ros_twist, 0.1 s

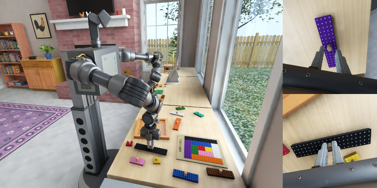R 439 -210 754, 0 0 -100, 99 -10 0, 12. L 357 282 773, 0 1 -100, -91 41 1, 28. Base. Camera 580 -910 1382, -24 90 -37, 97 24 -4

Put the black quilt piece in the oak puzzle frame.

right_twist: {linear: {x: -0.020, y: 0.151, z: 0.093}, angular: {x: 0.01, y: 0.00, z: 0.13}}
right_gripper: {position: 0.000}
left_twist: {linear: {x: 0.000, y: 0.000, z: 0.000}, angular: {x: 0.00, y: 0.00, z: 0.00}}
left_gripper: {position: 0.028}
cmd_vel: {linear: {x: 0.000, y: 0.000}, angular: {z: 0.00}}
